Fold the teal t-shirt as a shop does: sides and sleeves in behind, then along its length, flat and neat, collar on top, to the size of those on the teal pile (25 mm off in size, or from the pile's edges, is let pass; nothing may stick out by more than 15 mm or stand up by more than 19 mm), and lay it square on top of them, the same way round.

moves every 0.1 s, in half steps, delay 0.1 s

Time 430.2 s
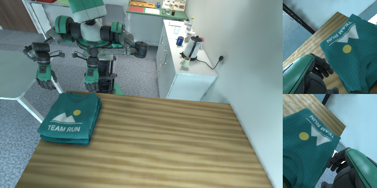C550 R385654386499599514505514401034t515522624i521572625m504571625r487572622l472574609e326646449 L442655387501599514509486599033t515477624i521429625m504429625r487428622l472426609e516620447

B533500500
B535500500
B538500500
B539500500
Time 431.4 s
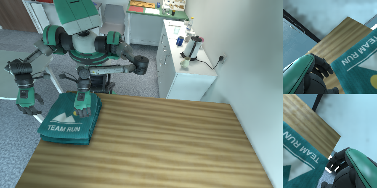C550 R385654342499599514505514401034t515522624i521572625m504571625r487572622l472574609e325646406 L441655344501599514509486599033t515477624i521429625m504429625r487428622l472426609e515620405

B515500500
B510500500
hold
hold
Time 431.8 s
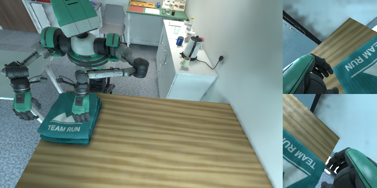C550 R385654338499599514505514401034t515522624i521572625m504571625r487572622l472574609e325646401 L441655339501599514509486599033t515477624i521429625m504429625r487428622l472426609e515620400

hold
hold
hold
hold
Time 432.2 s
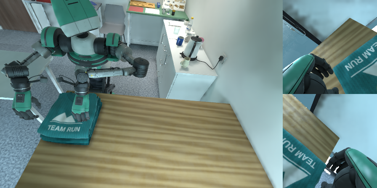C550 R385654338499599514505514401034t515522624i521572625m504571625r487572622l472574609e325646402 L441655340501599514509486599033t515477624i521429625m504429625r487428622l472426609e515620400

Lt504498501i500495501m500499500
Lt528485498i501476500m500487503r500495501l500499500
Lt548464485i503454492m500459502r499475501l497491499
Lt548446468i505444480m500440492r497452495l494479496
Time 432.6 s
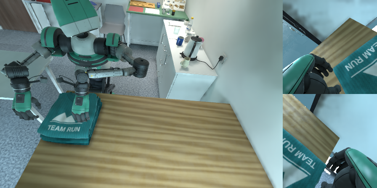C550 R385654338499599514505514401034t515522624i521572625m504571625r487572622l472574609e325646402 L441655339501599514509486599040t541465623i522407625m504414629r487421623l472424609e515620400

Lt522438456i505452474m501438479r496440481l490464487
Lt494448461l492465482
Lt490471477i501488489r498477485l494475483
Lt488487491i500495494m500490491r499490491l497487488
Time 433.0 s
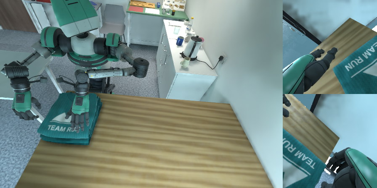C550 R385654338499599514505514401034t515522624i521572625m504571625r487572622l472574609e325646402 L441655339501599514509486599028t562399575i527359600m504353609r483362605l462385593e515620400

Lt494497499m500493493r499493493l498493492
Rt505502501i500504501m500501500 Li500498498l499496496
Rt529516498i501520500m499512503r500505501l500501500
Rt548536485i503547491m499543501r499524501l498508499 Lm500500499r500499499
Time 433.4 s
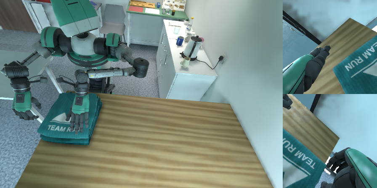C550 R385654338499599514505514401036t523525625i521577626m504573626r487573622l472574609e325646402 L441655339501599514509486599029t556396574i527356596m504348604r482355598l460378585e515620400

Rt548554468i505557479m500563490r497544496l494521496 Lm500500499
Rt522562456i504547476m501561480r496557483l490536486 Lm500501500
Rt494551461i503528480m501542476r497545480l491535482 Lm500501500
Rt485532476i501513489l494526482 Lm500496495
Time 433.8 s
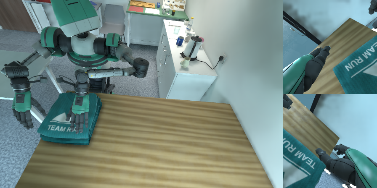C550 R385654338499599514505514401035t568591583i526637603m504643611r483631610l463608598e325646402 L441655339501599514509486599027t556396574i527356597m504352609r482355598l460378586e515620400

Rt490513490i501506494m500510491r499510491l498513488
Rt495504498m500504496r499507492l499507493
R500502500498500499500 L499502502498500499500
R501508503496500500500r500504496 L499508502496500500500
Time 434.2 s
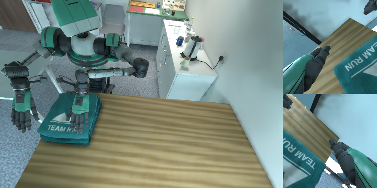C550 R385654338500599513505513401030t557604574i527643597m504653602r482643599l460622586e325646402 L441655339501599514509486599028t556396574i527356597m504350607r482355598l460378586e515620400

R501514503492498499500t500500501 L497514501493502501500
R501518503490498498500 L497518501490502503500
R500520500489500500500 L499520502488502502500
R500522500489500500500t498501500 L499522502488502502500
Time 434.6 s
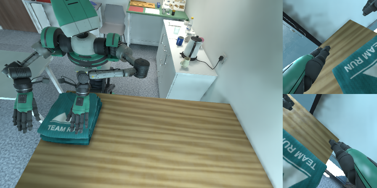C550 R385658338500600507506507400030t557603574i527643597m504653602r482645597l460623585e323649404 L441658339500600507510493599028t556396574i527356597m504350606r482355598l460378586e517622402

R501524503487498499500 L497524501488502502500
R501526503486498498500t499500500 L497526501487502501500
R501528503486498498500 L497526501486502503500
R501528503486498498500 L497528503486502503500
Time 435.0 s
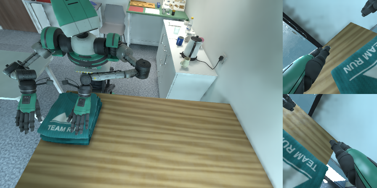C550 R385663338501600498507498400030t555604574i527643597m504653602r482645597l460623585e319652408 L440664339499600498511502599028t556396574i527356597m504350606r482355598l460378586e520625403

R503528503486496498500 L497528503484502502500
R501530503486498498500 L497528503484502502500
R501532503484498498500 L497530503484502502500
R501532503484498498500 L497532503484502502500
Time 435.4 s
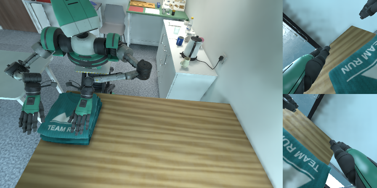C550 R385669338502599487508487401030t556604574i527643597m504653602r482645598l460623585e316656414 L440670339498599487512513598028t556396574i527356597m504350606r482355598l460378586e522628405

R503532503483498499500 L497532503484502502500e511516511
R501532503483498499500 L497532503484502502500e506514507
R501530503484498498500 L495530502484504502500e508516507
R501532503486498498500 L497534501484502502500e509524510
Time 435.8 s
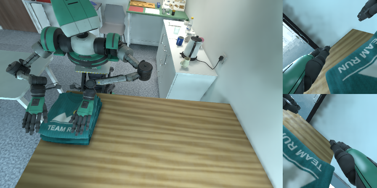C550 R386676338503597475509475404030t556604574i527643597m504653602r482645598l460623585e313660419 L439676339496597476514525596028t556396574i527356597m504350606r482355598l460378586e524632407

R501530503484498498500 L497530501484502502500e505522509
R501532503484498498500 L497530501484502502500e503520508
R501532503486498498500 L497530503486502503500
R502528501485498500500 L497528501486502503500
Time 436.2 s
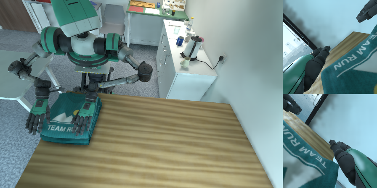C550 R386682338505593465510464407030t556604574i527643597m504653602r482645598l460623585e311662425 L438682338494593465514536592028t556396574i527356597m504350606r482355598l460378586e524636409

R501528503486498498500 L497528501486502503500
R499526502487498499500 L497526501487502501500
R499524502487498499500 L497524503488502502500
R502522501489498500500 L497522503488502502500
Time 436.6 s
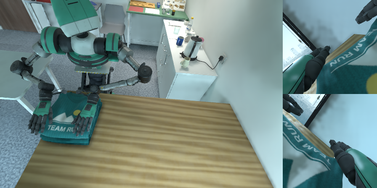C550 R386687338506590456511456411030t556604574i527643597m504653602r482645598l460623585e310665429 L438688338492590457515544589028t556396574i527356597m504350606r482355598l460378586e525641410

R502520501490498498500 L497520501490502503500
R502516501492500499500 L497518501491502501500
R501514503494500500500 L499512502
L500504500497500501500
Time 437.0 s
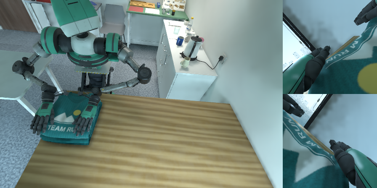C550 R387690338507587451512450414030t556604574i527643597m504653602r482645598l460623585e310667432 L437691338491587451516549586028t556396574i527356597m504350606r482355598l460378586e525644411

L500500500
hold
hold
R500500500 L500502500
R500504500 L500504500
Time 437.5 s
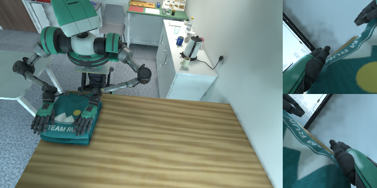C550 R387691338507587451512450414030t556604574i527643597m504653602r482645598l460623585e310667432 L437691338491587451515550585028t556396574i527356597m504350606r482355598l460378586e525644411

R500506500 L502506501
R499508502 L502508501
R499510502502500501500 L500510500
R499512502 L500510500503500499500
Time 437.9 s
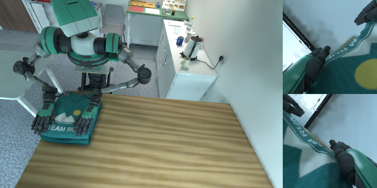C550 R386693338507587451512450414030t556604574i527643597m504653602r482645598l460623585e310667432 L437693338491587451515550585028t556396574i527356597m504350606r482355598l460378586e524645411

R500510500 L499510502e498496495
R500510500 L499510502
R500512500502500501500 L499510502
R499512502 L500510500
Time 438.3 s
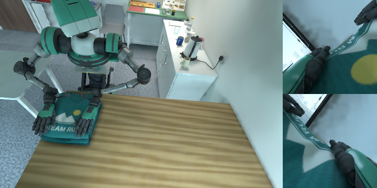C550 R386695338506587452512451414030t556604574i527643597m504653602r482645598l460623585e310668432 L437696338491587452515549586028t556396574i527356597m504350606r482355598l460378586e524645411

R499512502 L500510500502500501500
R499512502 L500510500
R500510500503500499500e499496497 L499510502503500499500
R502510501 L501510503
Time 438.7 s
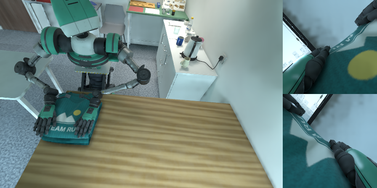C550 R386698338506588453512452413030t556604574i527643597m504653602r482645598l460623585e310669433 L437698338491588453515548587028t556396574i527356597m504350606r482355598l460378586e524646411

R500510500 L502510501
R501510503 L502510501m500501500
R499506502 L500506500m500497496
R499504502 L500504500
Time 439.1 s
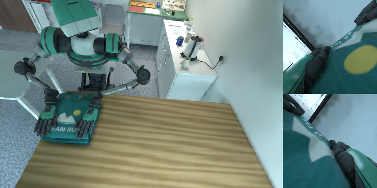C550 R386699338507588453512453413030t556604574i527643597m504653602r482645598l460623585e310669433 L437700338492588453516547587027t556396574i527356597m504352608r482355598l460378586e523647411

Lm500494493
R500502500
Lm500501500
Lm500501500
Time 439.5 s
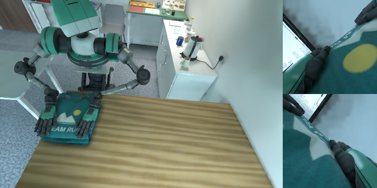C550 R386700338507588453512453413030t556604574i527643597m504653602r482645597l460623585e310669433 L437700338492588453516547587029t556396574i527356597m504349605r482355598l460378586e523647411

Lt500499500
Lm500495493
Lm500494492
R500502500 Lt501500500m500494491
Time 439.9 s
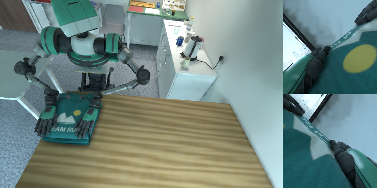C550 R386700338507588453512453413030t556604574i527643597m504653602r482645597l460623585e310669433 L437700338492588453516547587028t556396574i527356597m504350606r482355598l460378586e523647411

Lt499500500m500496495
Lm500501500
Lm500501500
Lm500501500
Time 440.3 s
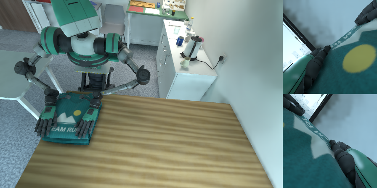C550 R386700338507588453512453413030t556604574i527643597m504653602r482645597l460623585e310669433 L437700338492588453516547587028t556396574i527356597m504351608r482355598l460378586e523647411

R500504500 L500504500t497499500m500495494
R500508500t499500500 L500508500t500500501m500494492
R500508500t499501500 L499510502t501500500m500494491
R500506500t498501500 L500508500t502501500m500499497
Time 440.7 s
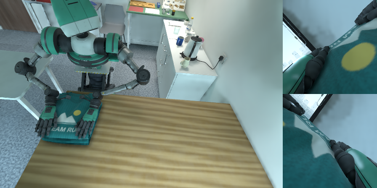C550 R386701338507588453512453413029t555604574i527643597m504653602r482645597l460623585e311669433 L437701338492588453516547587028t555396575i527356597m504348605r482355598l460378586e523647411

R500506500 L500508500m500498496
R500508500t498500500 L500510500t502501500m500498495
R500508500 Lt502501500m500498494
R498508499t499499501 L498508499m500496491
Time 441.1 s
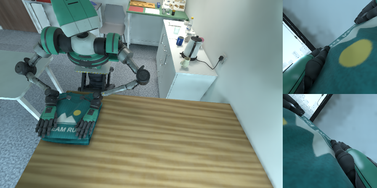C550 R387701338507588453512453413028t553605573i527643597m504653602r482645597l460623585e311670433 L437702338491588453515548587030t556396574i527356597m504347602r482354597l460378586e523648411

R498508499 L498508499m500498498r500501500
R500508500t499499502 L500510500m500500502
R500510500t498500502 Li500501500m500503506
Rt497500502 L500510500t501500501m500502503
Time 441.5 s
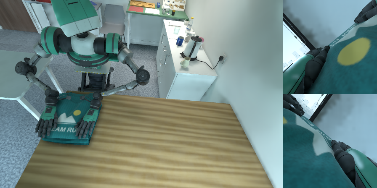C550 R387702338507588453512452413028t552605574i527643597m504653602r482645597l460623585e311670433 L437703338491588453515548586030t556396574i527356597m504346600r482355596l460378586e523648411

R500510500t498500502
R498510499501500503500t500499502 L500512500r501501502
R498512499 Lt499500501m500500501r501502502
Li500500501m500501501r501502503
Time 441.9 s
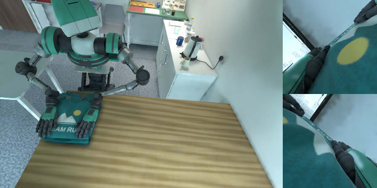C550 R387702338507588453512453413028t551605574i527643597m504653602r482645597l460623585e311670433 L437703338491588453515548586030t556396574i527356596m504346601r483354596l460378586e523649411

L501512498m500501502
R498512499 L501512498503500499500t501501502i500501502
L501512498m500501501r499502503
Lm500502502r499503503
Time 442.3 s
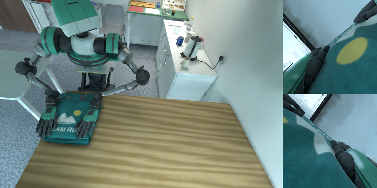C550 R387702338507588453512453413028t551605574i527643597m504654602r482645597l460623585e311670433 L437703339491588453515548586030t557396574i527356597m504346602r483354597l460378586e523649411

L501514498t499500501
R498514499
Lm500501501r499502502
Lt501501502
hold
R498512499t500498503 Lt502502502r499501501
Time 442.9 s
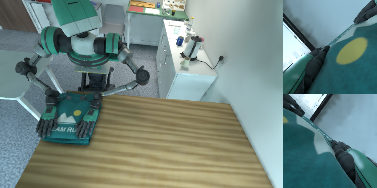C550 R387702338507588453512453413029t551605574i527643597m504654602r482645597l460623585e311670433 L437703338491588453515548586030t557397575i527357597m505347602r483356598l460378586e523649411

Li501501501
Lt501501501
Lt499501501r499501501
Li500501501
R498510499t500499502 L501510498
R498508499r499500501 L501506498t501501501
R499504497 L501502498r499500501
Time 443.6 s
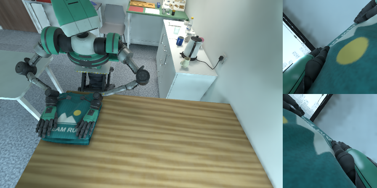C550 R387702338507588453512453413029t551605574i527643597m504654602r482645597l460623585e311670433 L437703338491588453515548586030t554396574i527357597m505347602r482356598l460378586e523649411

R499500497 L500500500m499501501
R498496499r500499500 L500496500
R498492499r500500499 L501492498t501500501r499500500
R498488499r501500500 L501490498r500499498
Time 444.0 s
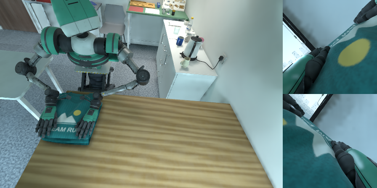C550 R387701338507588453512453413029t551605575i527643597m504654602r482644598l460623585e311669433 L437702338491588454515547587029t555397575i527357597m504347603r481355598l460378586e523648411

R499486497 L501488498i500500499m500500499
R500486500t499500500 L500486500i500499499r501498498
R500486500t500500499 L500484500t500500499m501499499r501499498
R500486500498500499500t502500499 L500484500t500499499r501498497
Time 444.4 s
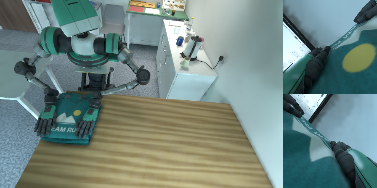C550 R386698338506588453512453413029t551604576i527643597m504654602r482645598l460623585e310669433 L437700338492588454516547587030t556397575i527357597m504348602r482356599l460378586e523647411

R501486498t504500499 L500486500498500499500
R501488498498500499500 L500486500r500498497
R501488498t502500499 L499486497
R498488499497500501500t501500499 L499488497
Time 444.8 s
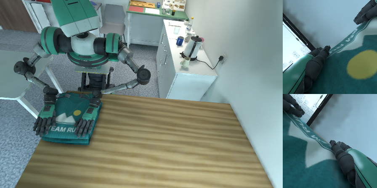C550 R387696338507588452512452413030t555604575i527643597m504654602r482645598l460623585e310668432 L437696338492588453516548587030t556396574i527356597m505347602r483357600l460378586e524646411

R498488499 L499490497497500501500
R499490497 L501490498r499497497
R501492498498500499500 L500490500
R501494498 L500492500
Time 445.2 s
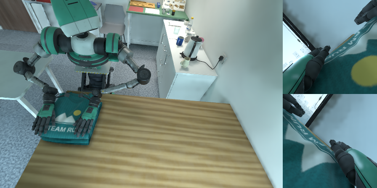C550 R386693337506587452512451414030t555604574i527643597m504654602r482645598l460623585e310668432 L437694338492587452515549586030t556396574i527356597m505347602r482356599l460378586e524646411

R500494500 L500492500r500498497
Lr500499499
R500498500 Lr501500500
Lr500501501
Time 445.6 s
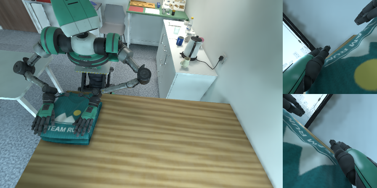C550 R386692337506587451512450414030t556604574i527643597m504654602r482645598l460623585e310668432 L437693338492587452515549586030t556396574i527356597m505347602r482354596l460378586e524645411

Lr500501500
Lr500501500
L500500500
hold
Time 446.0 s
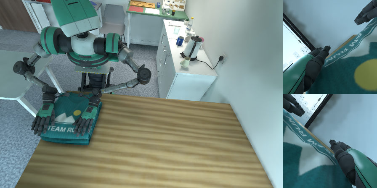C550 R386692337506587451512450414030t556604574i527643597m504654602r482645598l460623585e310668432 L437693337492587452515549586030t556396574i527356597m505347602r482356597l460378586e524645411

hold
R500494500502500501500 L500492500
R500486500504500502500 L500486500503500499500
R500480500504500500500 L502480501505500498500
R499478502506502500500 L501478503505500498500e502480494
R499476502506502500500 L502476501506498500500
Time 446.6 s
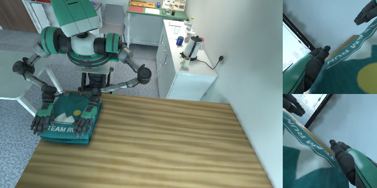C550 R386690337506588453512453413030t556604574i527643597m504654602r482645598l460623585e310666430 L438690338492589454516546587030t556396574i527356597m505347602r482356597l460378586e525643411

R500474500506502500500 L502476501506498500500
R498474499508500501500 L502474501507498499500
R498472499508500501500e499482482 L502472501507500499500
R500472500508500501500e499482482 L503470499507500499500
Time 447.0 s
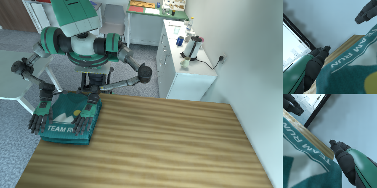C550 R386685338505591458512457410030t556604574i527643597m504654602r482645598l460623585e310664427 L438685338493591458515542589030t556396574i527356597m505347602r482356597l460378586e525640410

R500472500508502501500 L503470499510498497500
R500470500511502500500 L503470499510498497500
R498468499511502500500 L500470500510498497500
R498468499513502501500 L503470499510498497500
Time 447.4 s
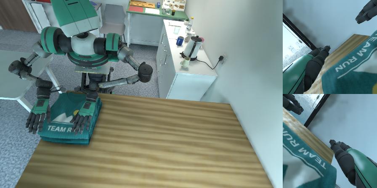C550 R386679338504593464511464408030t556604574i527643597m504654602r482645598l460623585e310661424 L438680338494593464515536592030t556396574i527356597m505347602r482356597l460378586e525636409

R499468497513502501500 L502470496513498499500
R500470496514502502500 L502468494515498500500
R499470497516502502500 L502470496516498498500
R499468497516502502500 L503468497516498498500e491472490
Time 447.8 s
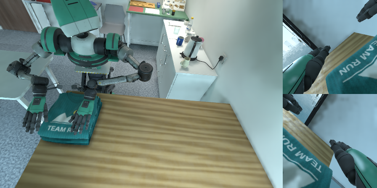C550 R386673338503596473510473404030t556604574i527643597m504654602r482645598l460623585e313659419 L439674338496596473514527595030t556396574i527356597m505347602r482356597l460378586e524632407

R499468497517502501500 L503470497516498498500
R498470495517502501500 L503470497516496498500
R500472496516502502500 L502472496516496498500
R500472496516504502500 L502472496516498498500
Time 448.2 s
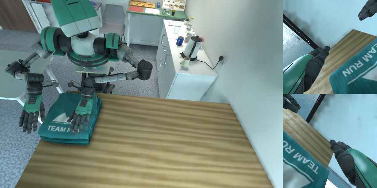C550 R385667337502599485509485402030t556604574i527643597m504654602r482645598l460623585e316656413 L439668338497599484513516598030t556396574i527356597m505347602r482356597l460378586e522627405

R500472496514504502500 L503474497516498498500
R498472495514502502500 L504474495514498497500
R498474495514502502500 L504474495514498497500
R500476496514502502500 L502476496514498497500
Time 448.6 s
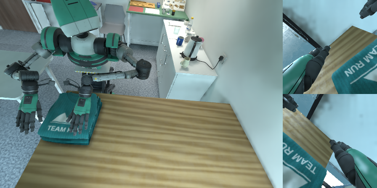C550 R385662337500600496508496400030t556604574i527643597m504654602r482645598l460623585e321652407 L440663338499600495512505599030t556396574i527356597m505347602r482356597l460378586e519624403

R500478496513502501500 L502478496514498497500
R500478496513502501500 L503480497512498498500
R498480495513502501500 L504482495512498498500
R500482496511502500500 L503482497512498498500
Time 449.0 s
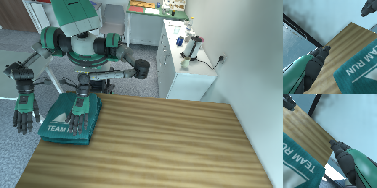C550 R385658336500600505506505400030t556604574i527643597m504654602r482645598l460623585e324649403 L440658337501600505511495599030t556396574i527356597m505347602r482356597l460378586e516622401

R499482497511502500500 L502484496511498500500
R499486497508500501500e507482488 L501486498509498499500
R499488497508500501500 L501488498507498499500e490488494
R499494497 Le494488498
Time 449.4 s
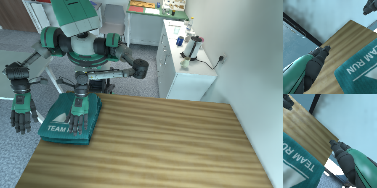C550 R385654336499599512505512401030t556604574i527643597m504654602r482645598l460623585e326646401 L441655337501599512509488599030t556396574i527356597m505347602r482356597l460378586e514620399

hold
hold
L502500501
B499500500
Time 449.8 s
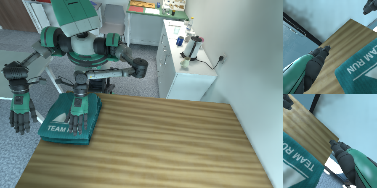C550 R385654336499599514505514401030t556604574i527643597m504654602r482645598l460623585e327645401 L441655337501599513509487599030t556396574i527356597m505347602r482356597l460378586e514620400

B492500500
B479500500
B464500500
B451500500
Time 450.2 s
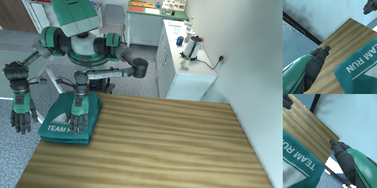C550 R385655339499599515505515401030t556604574i527643597m504654602r482645598l460623585e327645408 L441656340501599514509486599030t556396574i527356597m505347602r482356597l460378586e514620407

B441500501
B436500501
B437500501
B442500500
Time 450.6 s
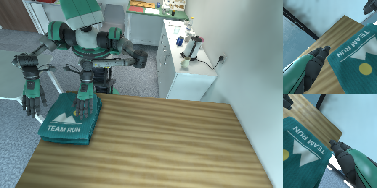C550 R385654365499599514505514401030t556604574i527643597m504654602r482645598l460623585e327645433 L442655367501599513509487599030t556396574i527356597m505347602r482356597l460378586e515620432

B450500500
B462500500
R500502496 B476500500
hold
